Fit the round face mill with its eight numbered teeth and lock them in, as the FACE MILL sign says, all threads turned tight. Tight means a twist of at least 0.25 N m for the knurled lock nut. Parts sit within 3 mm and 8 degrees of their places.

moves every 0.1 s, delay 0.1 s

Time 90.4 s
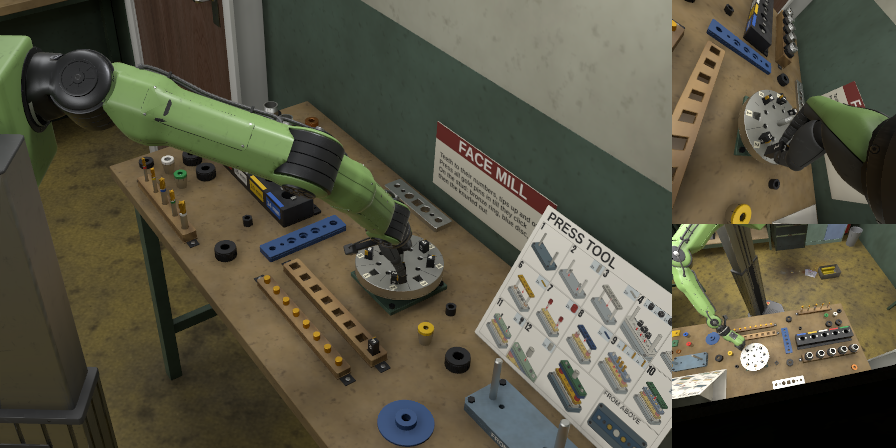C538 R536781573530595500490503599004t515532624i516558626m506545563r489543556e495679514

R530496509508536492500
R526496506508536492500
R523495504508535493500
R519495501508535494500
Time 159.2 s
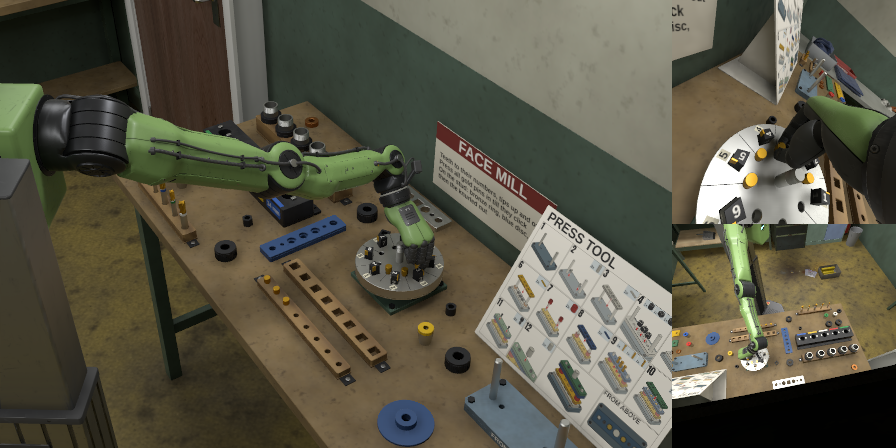C538 R547793589503600498551497414002t516535624i516559626m507545563r490543556e478719568

Rt500497500i500503500
R499499499t500496500i500503500
R500494500499501500500
R500487500498502501500
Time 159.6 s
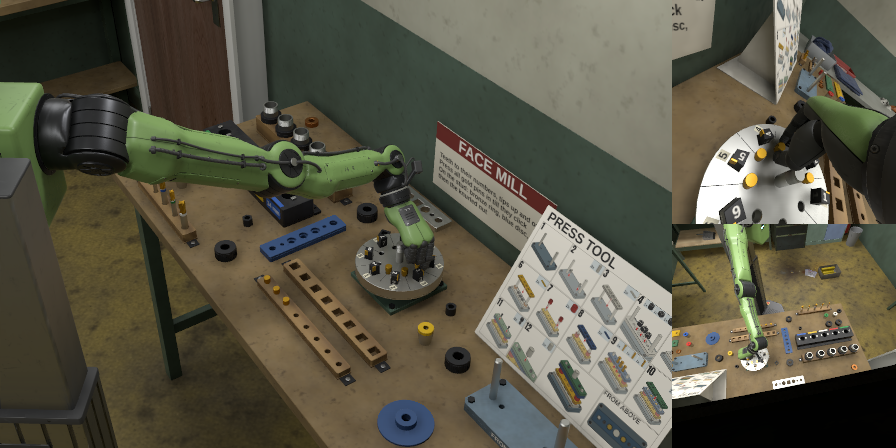C538 R547792589503600498550497414008t516531624i516562626m507545563r490543556e477719569

R499478501497503502500i499501499
R498470501496503503500t500498500i499503499m500499502r500499502
R492471503493496501500m500498504r500499505
R485477505490487499500t499498500i500502500m500498505r500497506
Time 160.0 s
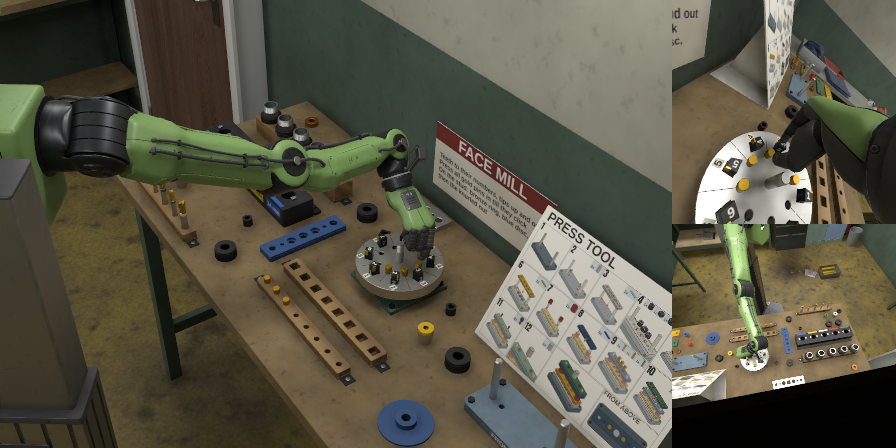C538 R546783589500600493547493412010t516529624i515565625m507544565r490542557e479718568

R476488503489480497500m500500506r500498506
R470496500490476497500m500500505r500499505
R466500498491472497500m500501504
R464500496492470498500r500500502
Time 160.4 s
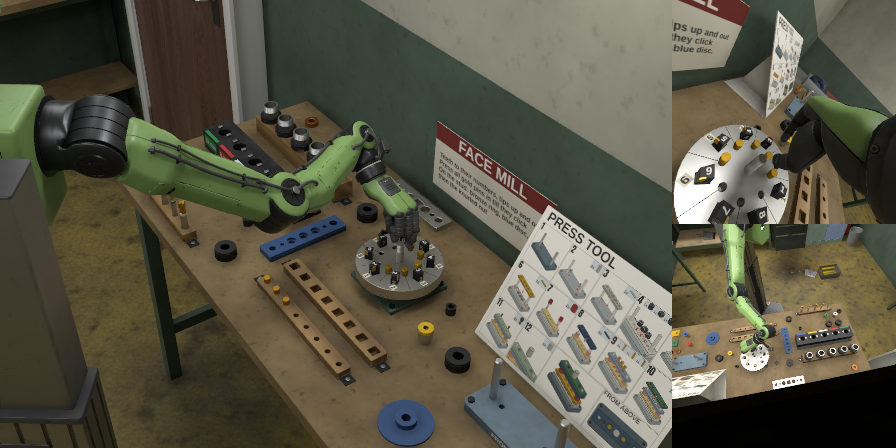C538 R536778590510597479570478432012t515528624i515566625m507543571r490540565e479727555

R461500494492468499500m499500502
R457501492493466501500m499500502
R454501491493465502500
R453500490492465504500
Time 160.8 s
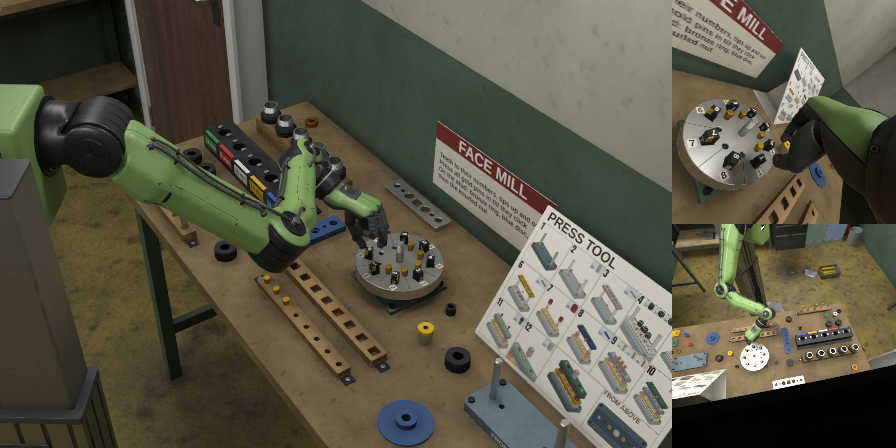C538 R520778587523594476592471475012t515528624i515566625m506543574r490540566e480731534

R452499488491466505500
R450498487491467506500
R450498487491467507500
R452498488491468508500
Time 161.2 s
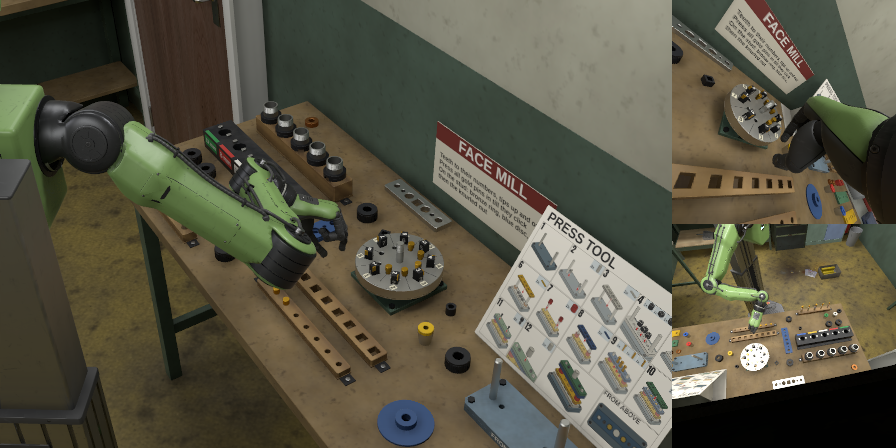C538 R500776581529593476594477525012t515528624i515566625m506543574r490540566e483726517

R454499488491470508500
R459500488492474507500
R468505490494480506500
R479509494496487505500
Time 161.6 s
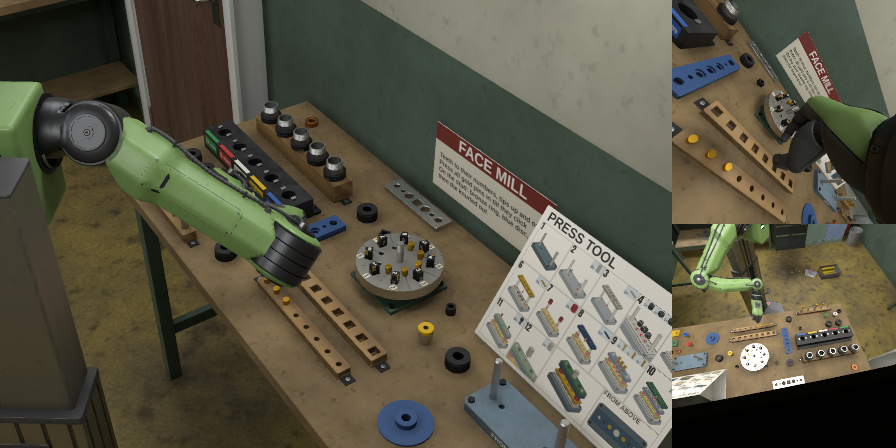C538 R482775576529593477577492563012t515528624i515566625m506543574r490540566e485717508

R489508497498494503500
R495504499499498501500
hold
hold
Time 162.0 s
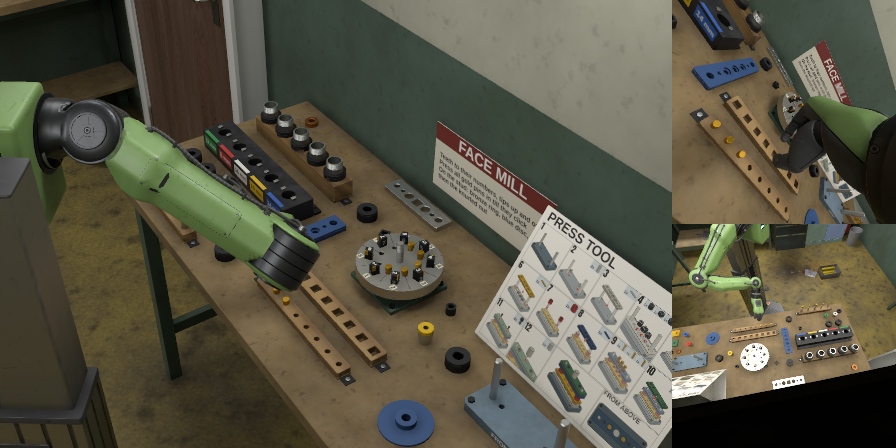C538 R478778575527593476572497570012t515528624i515566625m506543574r490540566e485716506

hold
R500504500e501505501
R500512500e501512501
R499520500e500520500
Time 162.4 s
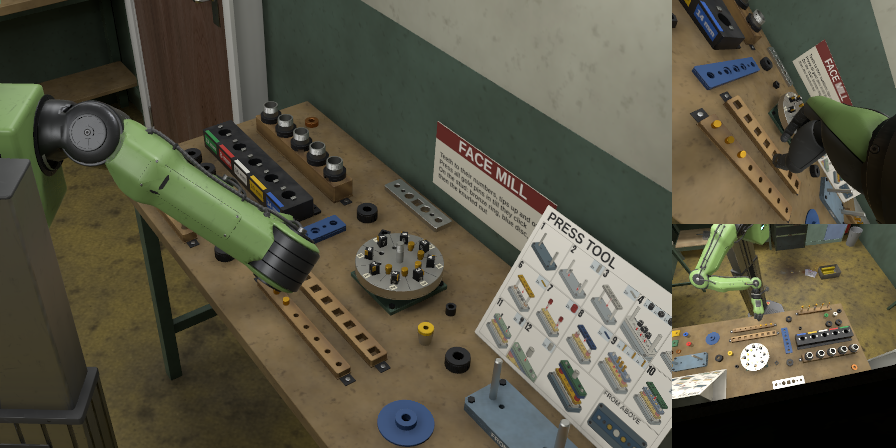C538 R479779575527593476572496570012t515528624i515566625m506543574r490540566e485717506

R499525501e498525499
R499529500e497527498
R499528500e498525498
R499525500e499524499
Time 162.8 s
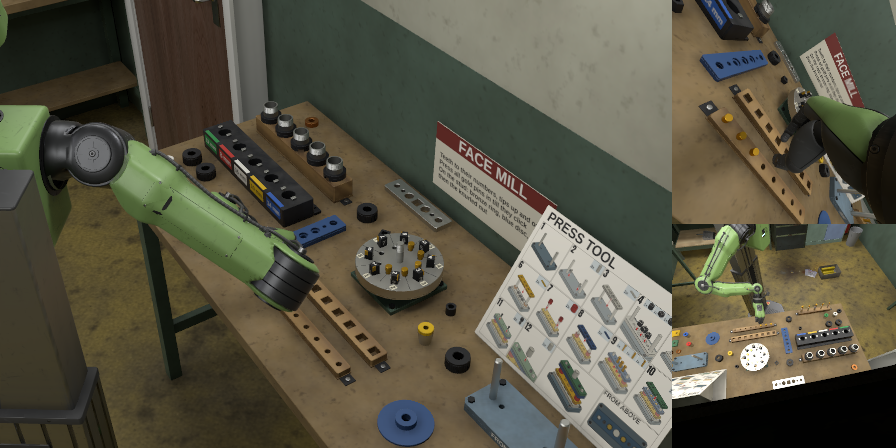C538 R478790575527593476572497570012t515528624i515566625m506543574r490540566e484727505

R499523500e500523500
R499518500e502520501
R499510500e501511502
hold
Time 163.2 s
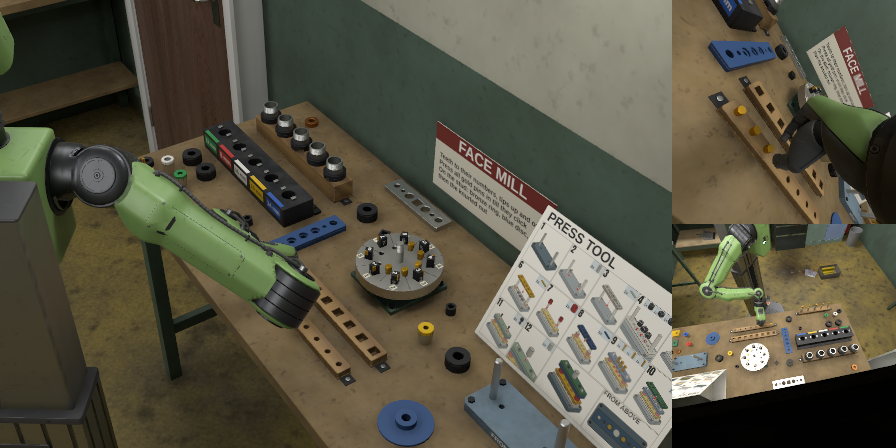C538 R478799575527593476572497570012t515528624i515566625m506543574r490540566e485737506

hold
hold
hold
R500501501
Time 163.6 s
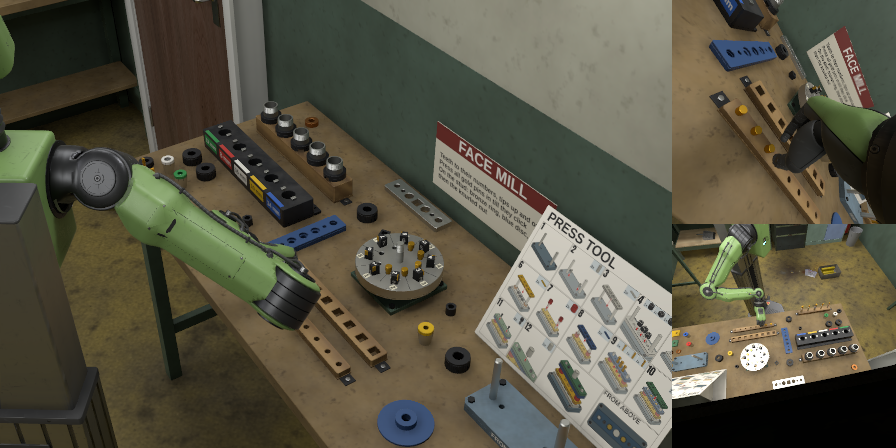C538 R478799575527593476572497570012t515528624i515566625m506543574r490540566e485738506

R500505502500501501500
R500510503500501502500
R501512502500501502500
R501511501499500502500t500504500i500497500
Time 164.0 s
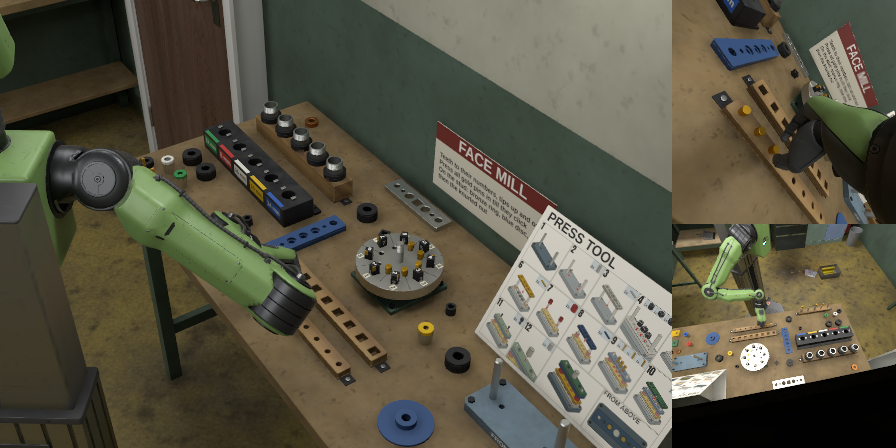C538 R478801575525594476572498569012t515528624i515566625m506543574r490540566e483741505

R500508500i500496500
R500505500500500501500t500504500
R500502500t500504500i500496500
Rt500504500i500496500
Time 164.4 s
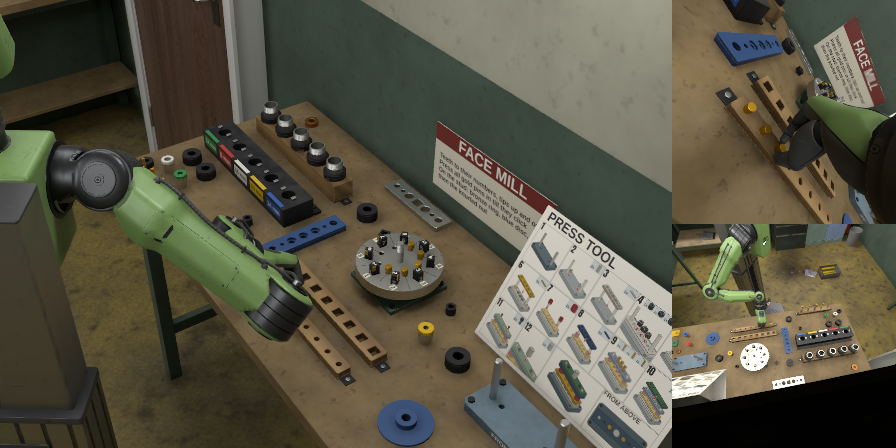C538 R478804576524594475573500569006t515532624i516562625m506543574r490540566e481743504

Rt500499500i500496500
Rt500501500i500499500
Rt501507498i501494498m500500499r500500499
Rt501513496i502489496m500500497r500500497
Rt502517494i503485494
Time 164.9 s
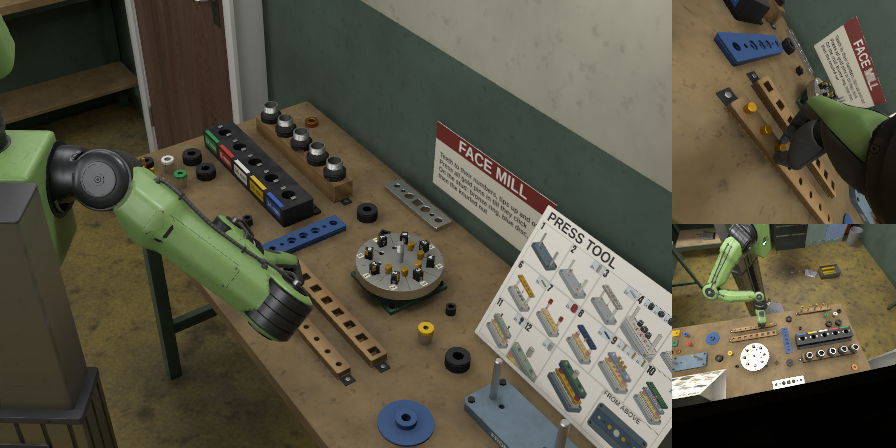C538 R478804576523594476573500569005t515532625i516560626m506543574r490540566e481743504

Rm500500497r500500497
Rm500500497r500500497
Rt501512496m500500497r500500497
R500500500500500500500m500500497r500500497
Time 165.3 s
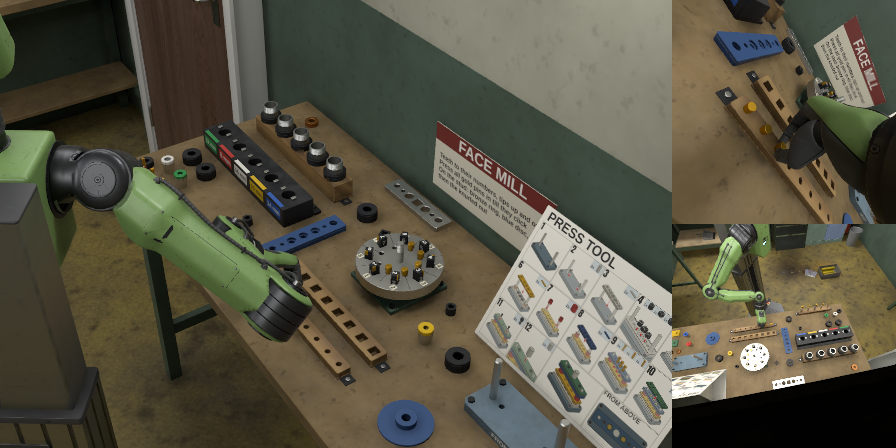C538 R479804575523594475573500569001t515536623i516560625m506544570r490540562e481743504

hold
Rm500500497r500501497
hold
Rm500500497
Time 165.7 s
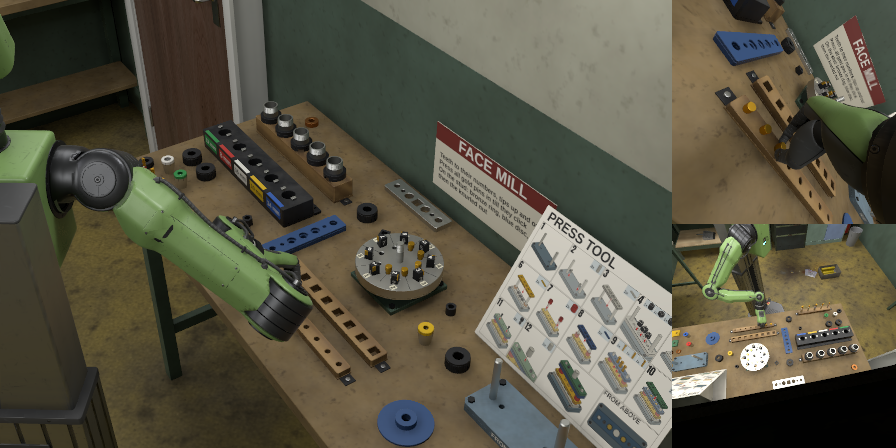C538 R479804575524594475573500569001t515536623i516560625m506544567r490541558e481743504

Rm500500497r500501499
hold
R500501501m500501498r500501499
hold
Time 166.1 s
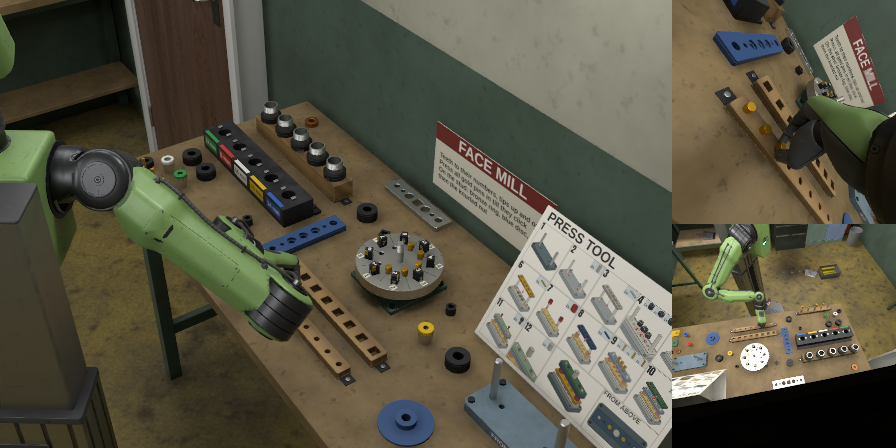C538 R479804575524594475573500569001t515536623i516560625m506544563r490542556e481743504

hold
R500495501500500499500
R499487500500500498500
R498476500501500496500
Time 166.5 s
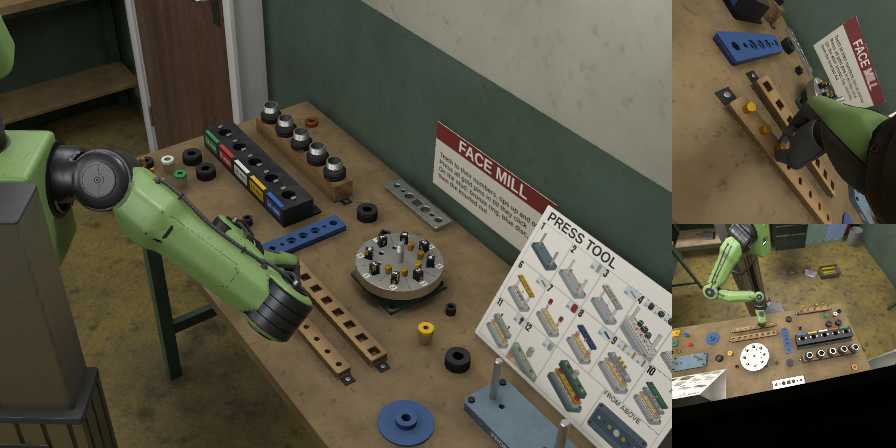C538 R479804575524594475573499569001t515536623i517559625m506545562r490542556e481743505

R498468500500500494500t502514495i501487495r500501500
R499459503499501491500
R502453508499501490500
R508455519500494489500
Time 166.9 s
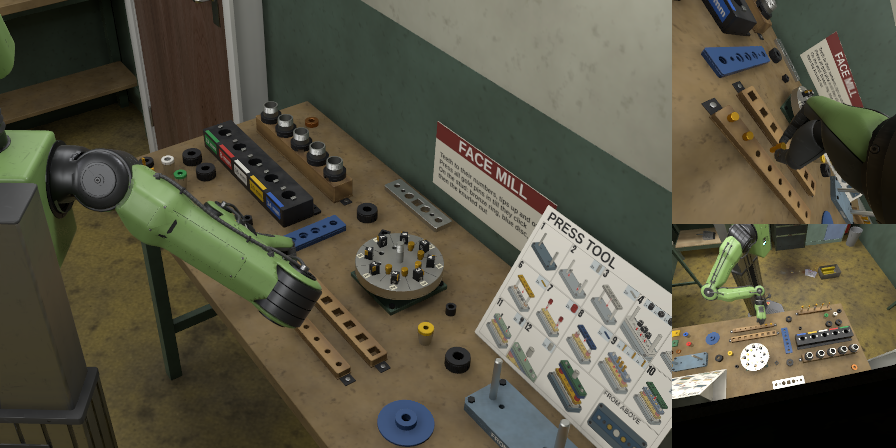C538 R478791576532591476573493568001t515536623i516559625m506545562r490543556e485739509

R515464528501487488500
R521481533499481489500
R525499534496478491500
R528514535495478494500
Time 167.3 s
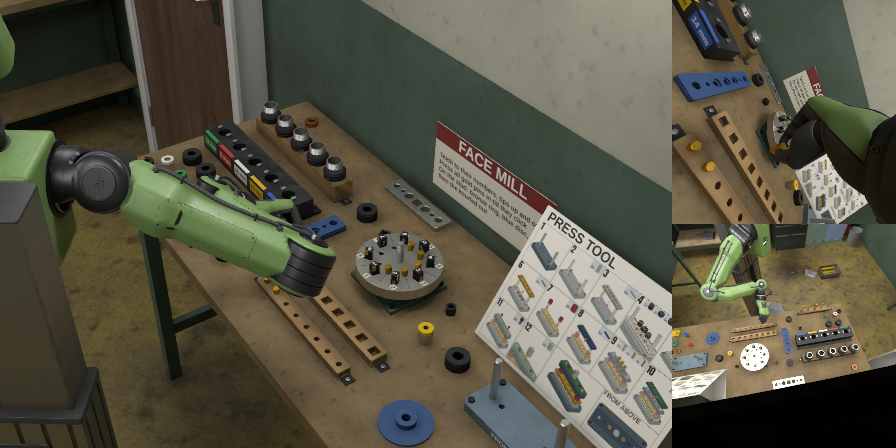C538 R484776587550585482559482579001t515536623i516559625m506545562r490543556e492729518

R530522535495479497500
R532525535495479499500
R534525533496478501500
R534524531496477503500
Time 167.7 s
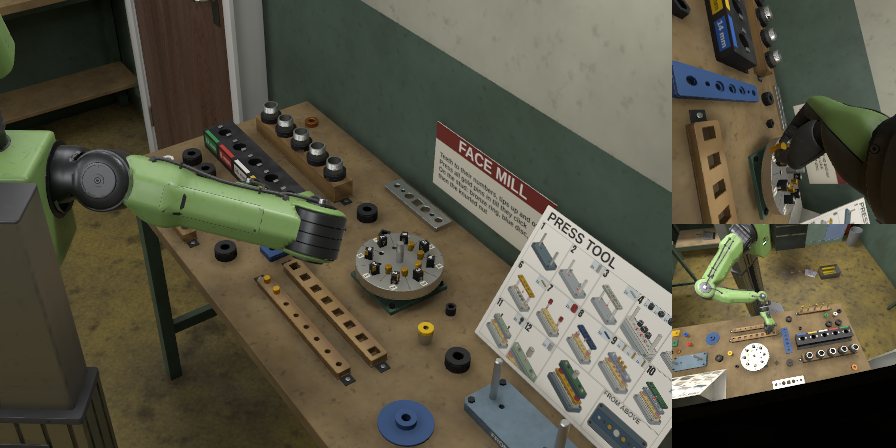C538 R497784602559580493531486594001t515536623i516559625m506545562r490543556e497718523

R533521528496476504500
R530516523497478505500
R527511517498479506500
R523506513498480507500
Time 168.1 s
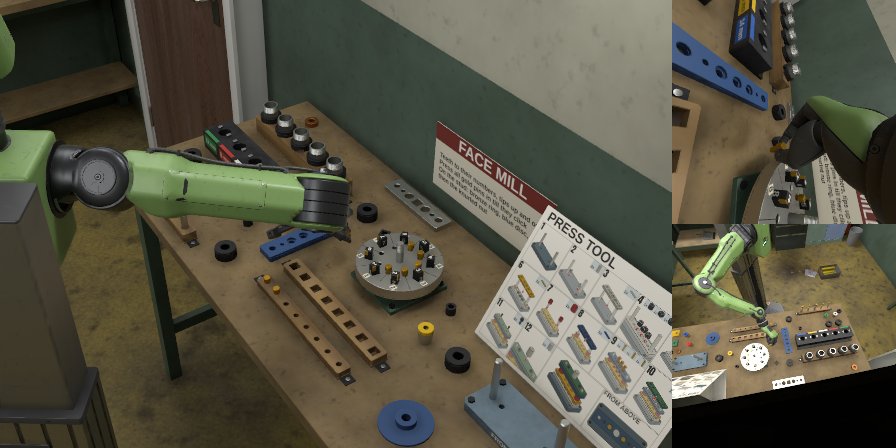C538 R511792614555583507499492600001t515536623i516559625m506545562r490543556e499707529

R521502509497481507500
R519498506497482507500
R517493503498483507500
R515489499498483507500
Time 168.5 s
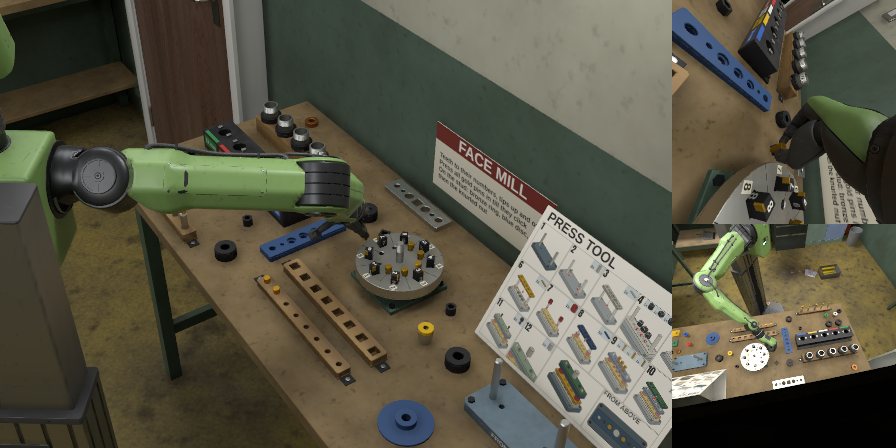C538 R520794618543588518472494596001t515536623i516559625m506545562r490543556e499702534

R514485496498482506500
R513480493498481506500
R512475491497481507500
R511468489497479507500
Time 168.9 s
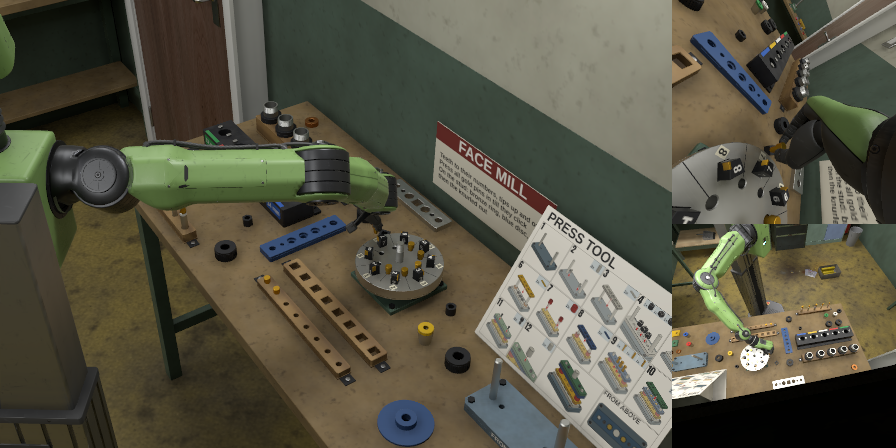C538 R526788617530592525449493586001t515536623i516559625m506545562r490543556e499699537

R509464485497477506500
R507468477497475504500
R504477470498476502500
R498503474498484499500
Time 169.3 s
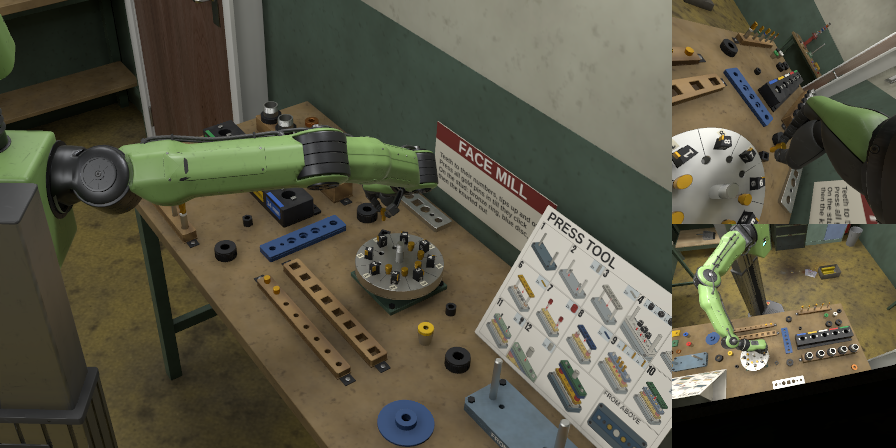C538 R530776612515595528427491568001t515536623i516559625m506545562r490543556e499695542

R493526481498494497500
R493532489499501496500
R496526496500504496500
R497519499500504496500
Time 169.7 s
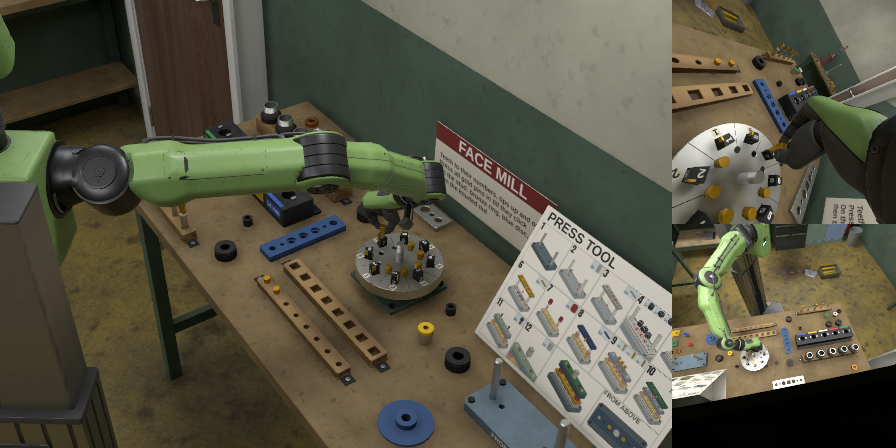C538 R529780602512595528416495554001t515536623i516559625m506545562r490543556e499697541

R498514500500503497500
hold
R499502500
hold
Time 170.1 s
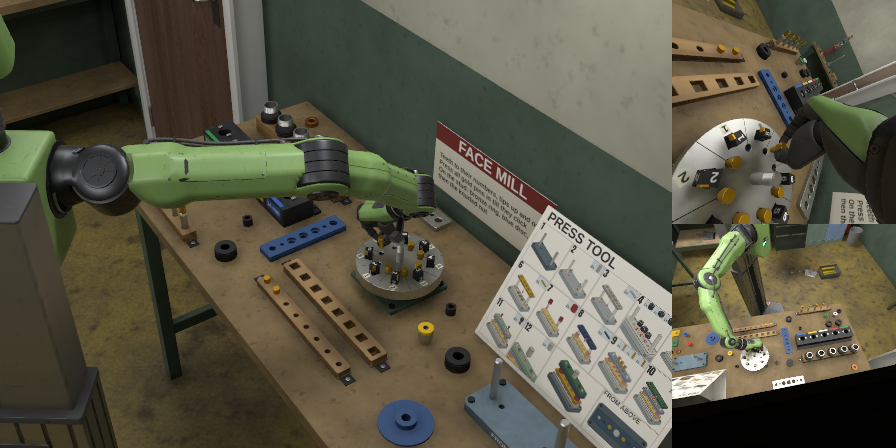C538 R528787602518595527418498558001t515536623i516559625m506545562r490543556e499698539

hold
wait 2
R501501499502504501500
R501503499503508503500
R501505499504510504500
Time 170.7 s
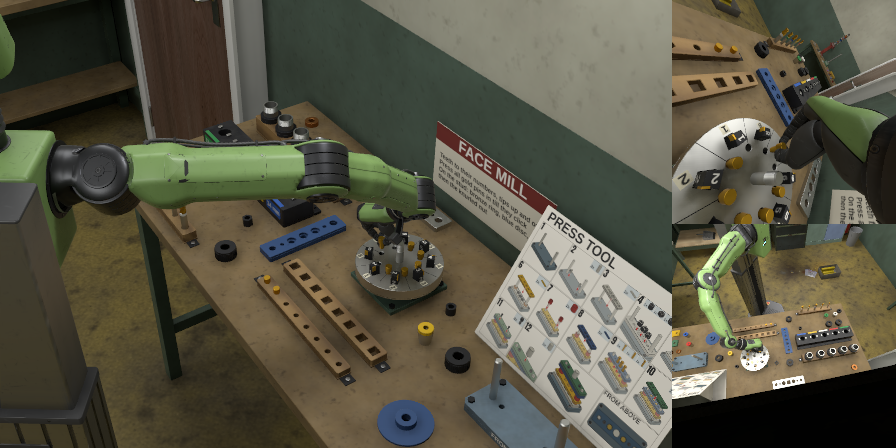C538 R529787602517594528421496561001t515536623i516559625m506545562r490543556e499699538

R500505499504509504500
R499505500503506502500
R499505500501504500500
R500504500500503500500
